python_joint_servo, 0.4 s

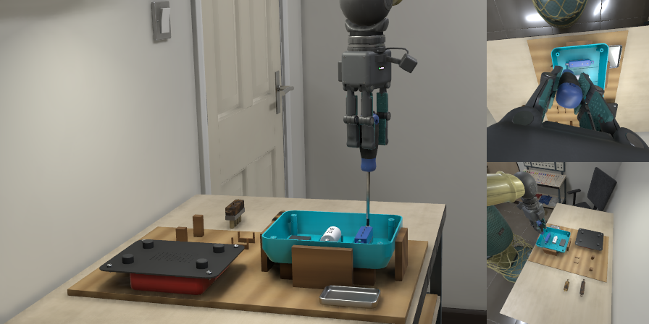R joints 145 27 60 119 -46 -71 96, 534 0 1094, 0 0 -100, 42 91 0, 31. Torso joints 527. Base. Camera 394 1362 1339, 25 -95 -20, -97 -25 -4
arm.servo_j([2.535, 0.467, 1.042, 2.074, -0.798, -1.237, 1.669])
arm.gripper.move(0.031)
torso.move(0.527)
base.move(0.000, 0.000, 0.000)

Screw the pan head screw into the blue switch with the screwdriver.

arm.servo_j([2.708, 0.347, 0.833, 2.075, -0.623, -1.088, 2.458])
arm.gripper.move(0.000)
